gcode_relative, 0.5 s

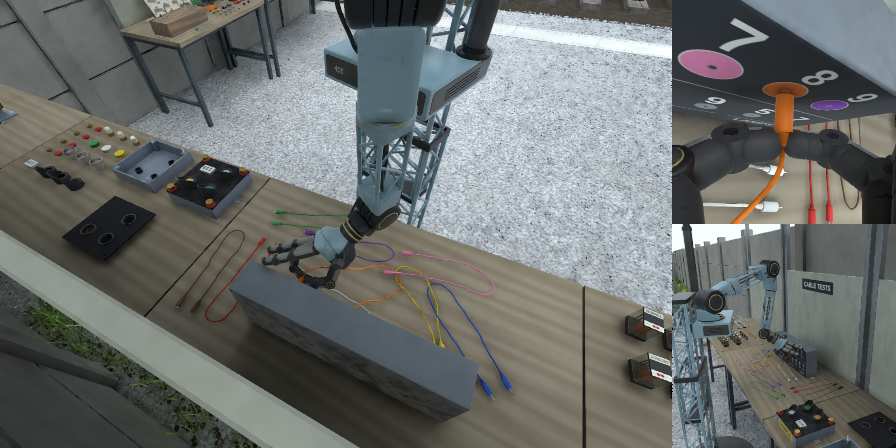R 588 195 145, 75 -27 -60, 24 -74 63, 0, tips 0 -13 155, 30 102 174, 0 9 158, -30 103 174. Camera 779 549 855, -43 -46 -78, -70 71 -3

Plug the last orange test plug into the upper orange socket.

G91 G1 X2.2 Y0.9 Z0.2
M100 (thumb) 0.0 -1.1 0.4
M100 (index) 0.0 1.5 -0.5
M100 (middle) 0.0 1.4 0.9
M100 (ring) 0.0 1.2 -0.7
